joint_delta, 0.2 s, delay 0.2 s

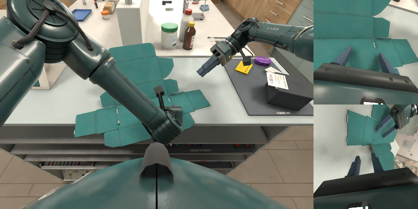R joints 93 25 -122 38 -18 86 -40, 578 -180 987, -22 69 -69, -55 50 67, 32. L joints 101 -6 -132 109 -143 80 -44, 458 -24 917, 81 0 -58, -1 -100 -1, 79. Torso joints 425. Base. Head 0 50. Camera 103 1 1349, 65 0 -76, 0 -100 0

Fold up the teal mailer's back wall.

R433442574471524466397495 L485504495485502467495501 T499 B500500500
